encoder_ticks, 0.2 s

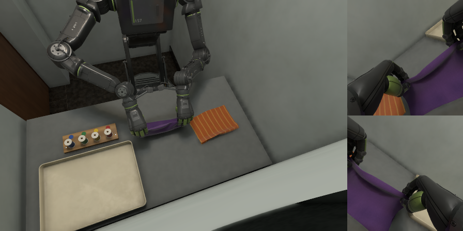R joints 77 37 -92 91 -144 48 -111, 617 -123 871, 19 10 -98, 97 13 20, 0, tips 16 39 123, 22 54 125, 4 55 125, -12 49 122, -27 51 109. L joints 42 12 -41 91 8 -75 42, 604 58 870, 19 -7 -98, -98 2 -19, 1, tips 16 -39 123, 21 -54 125, 4 -56 125, -13 -50 122, -28 -52 109. Torso joints 401. Base. Camera 951 -136 1703, -42 19 -89, 25 97 9
2918,2471,996,3083,407,2600,780,0,16,39,123,22,54,125,4,55,125,-12,49,122,-27,51,109,2525,2187,1581,3078,2142,1190,2526,1,16,-39,123,21,-54,125,4,-56,125,-13,-50,122,-28,-52,109,401,0,0,2048

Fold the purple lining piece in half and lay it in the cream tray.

2916,2405,979,2942,472,2543,712,0,16,45,121,21,49,123,4,52,124,-12,49,122,-27,51,109,2569,2171,1562,2944,2176,1262,2513,0,16,-45,121,21,-49,123,4,-54,124,-13,-50,122,-28,-52,109,403,0,0,2048
